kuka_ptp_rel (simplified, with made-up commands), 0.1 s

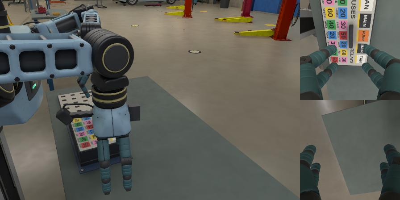R joints 26 121 -17 123 -60 85 110, 332 -397 274, 0 0 -100, 0 100 0, 112, tips 19 -66 131, 19 66 131, -19 66 131, -19 -66 131. L joints 107 40 -94 132 -73 85 104, 302 80 211, -3 -2 -100, 98 22 -4, 45, tips 19 30 131, 19 -31 131, -19 -31 131, -19 31 131. Torso joints 705. Base. Camera 313 -769 599, 21 86 -46, 97 -23 2

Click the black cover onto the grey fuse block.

END
